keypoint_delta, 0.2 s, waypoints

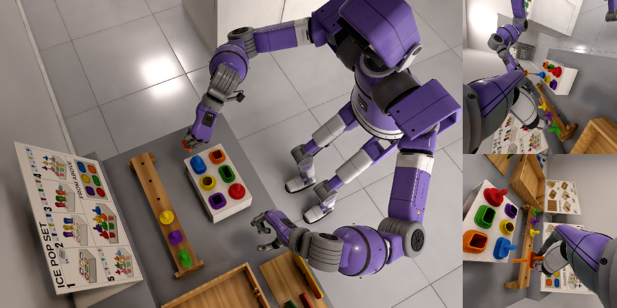R -92 1017 547, -57 82 2, -4 0 -100, 2, tips 15 36 124, 15 61 125, 7 45 63, -11 43 56. L 104 992 252, -60 79 -13, 22 0 -97, 32, tips 15 -14 124, 15 -80 126, 7 -43 74, -10 -40 66. Base. Camera 1234, 3 90 44, 100 -3 0

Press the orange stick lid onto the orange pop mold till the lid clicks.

R550506504503502497503502506t501512496i502489496m500500500r500500500 L500500500501500496499500504t500500500i500500500m500500499r500500500 B500500500
